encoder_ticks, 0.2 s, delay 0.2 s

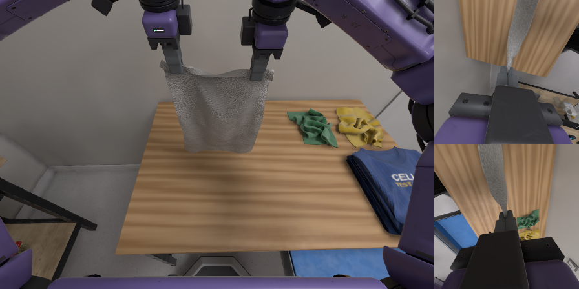R joints 118 26 100 83 -24 -139 23, 505 -89 1270, 21 0 -98, 98 0 21, 5. L joints 135 25 78 80 -19 -121 6, 506 94 1287, 21 0 -98, -98 -1 -21, 5. Torso joints 779. Base. Head 0 52. Camera 122 2 1488, 62 0 -79, 0 -100 0
3388,2349,3185,2992,1772,466,2310,5,3588,2333,2935,2957,1830,667,2114,5,779,0,0,2048,2048,2639

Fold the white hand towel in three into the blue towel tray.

3388,2352,3185,2995,1772,467,2311,0,3587,2328,2935,2953,1831,666,2112,0,779,1,0,1971,2049,2638
